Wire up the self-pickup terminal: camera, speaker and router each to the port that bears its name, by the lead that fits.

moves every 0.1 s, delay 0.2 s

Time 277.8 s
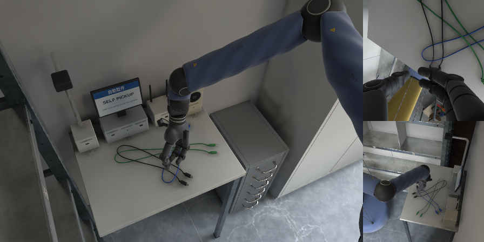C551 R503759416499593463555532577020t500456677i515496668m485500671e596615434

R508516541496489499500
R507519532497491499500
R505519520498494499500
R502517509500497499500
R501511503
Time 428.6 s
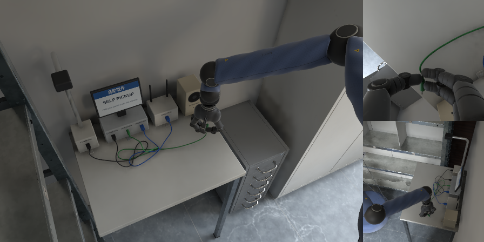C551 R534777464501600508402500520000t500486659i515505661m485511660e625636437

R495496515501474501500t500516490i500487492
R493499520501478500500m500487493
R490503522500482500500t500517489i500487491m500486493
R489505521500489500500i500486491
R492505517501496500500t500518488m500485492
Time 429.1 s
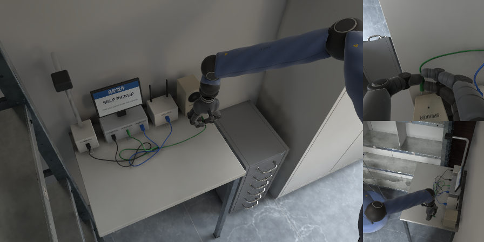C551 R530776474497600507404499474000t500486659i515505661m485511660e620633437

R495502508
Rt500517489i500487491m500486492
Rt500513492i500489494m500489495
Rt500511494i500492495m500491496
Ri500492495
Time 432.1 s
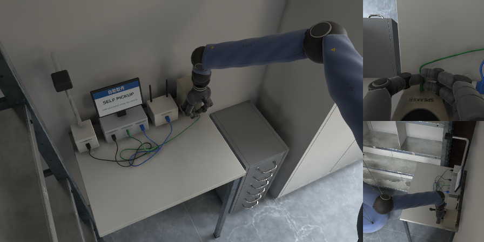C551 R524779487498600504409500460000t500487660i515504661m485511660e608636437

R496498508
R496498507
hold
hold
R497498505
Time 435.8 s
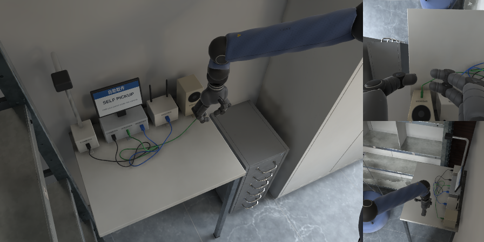C551 R537751460499600501408500460026t500475659i515524660m485524660e633616435

R504492489t500485508i500521515m500521515
Rt500474517i500524517m500524517
Rt500474515i500526513m500526513
Rt500472509i500525505m500525505
R500498499t500474502i500524501m500524501
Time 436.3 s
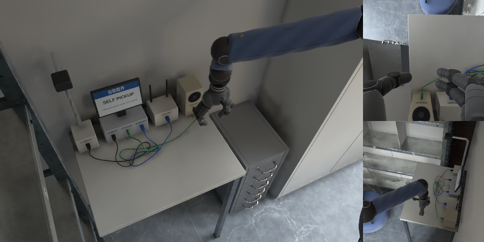C551 R539748457499600500408500460071t500453671i515547675m485547675e635615435

Rt500476501i500529500m500528500
Rt500479500i500524500m500524500
Rt500485500
Rt500493500i500506500
Rt500495499
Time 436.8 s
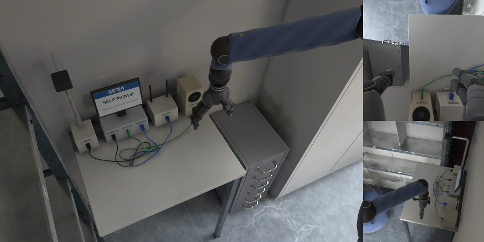C551 R539748457500600500408500460150t500415678i515587678m485587678e636615435

Rt500498499
hold
hold
hold
hold
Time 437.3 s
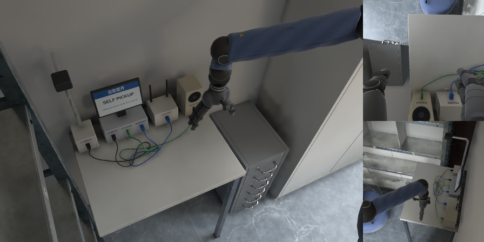C551 R539748457500600500408500460152t500409676i515591678m485590678e636615435

hold
hold
hold
hold
hold
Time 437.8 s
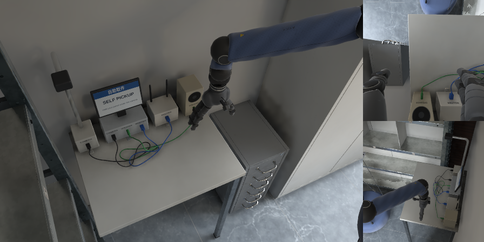C551 R539748457500600500408500460152t500409676i515591678m485590678e636615435

hold
hold
hold
hold
hold
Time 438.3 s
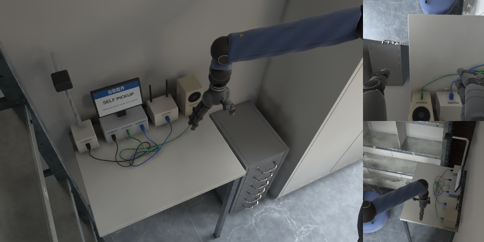C551 R539748457500600500408500460152t500409676i515591678m485590678e636615435

done
